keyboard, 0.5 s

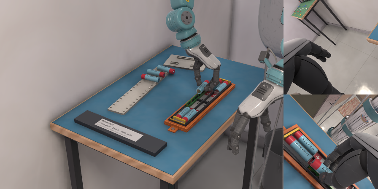R 175 682 1218, -11 99 7, 85 13 -50, 13, tips 15 32 124, 21 59 126, 4 60 125. L 229 602 822, 0 100 0, 80 0 60, 96, tips 15 12 123, 21 -106 124, 4 -106 125. Base. Camera 736, -2 51 86, 100 3 0

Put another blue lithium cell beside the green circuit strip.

R> d6 f1 s2 e4 x13
